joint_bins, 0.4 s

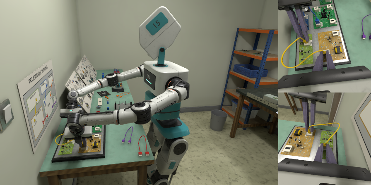R joints 79 -2 -93 23 130 -58 -71, 659 71 915, 13 69 -72, 99 -17 1, 13. L joints 83 30 -92 49 119 -78 -84, 588 170 913, -8 -48 -87, -99 16 1, 13. Torso joints 387. Base. Camera 565 1054 1565, -30 -88 -37, -95 31 2

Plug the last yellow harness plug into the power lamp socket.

132 134 127 143 125 132 138 0 132 131 129 137 127 128 135 0 128 128 128 128
